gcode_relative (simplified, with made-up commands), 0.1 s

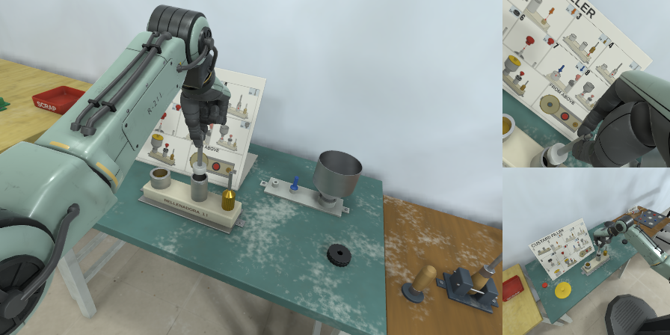R 543 61 219, 1 -1 -100, 99 13 1, 0, tips 19 42 149, 22 68 150, 8 54 76, -14 51 67. Camera 56 -210 545, 78 23 -58, 36 -93 11

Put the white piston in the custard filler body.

G91 G1 X-0.8 Y0.3 Z-0.7 A0.1 B0.4 C-0.1 S0.0
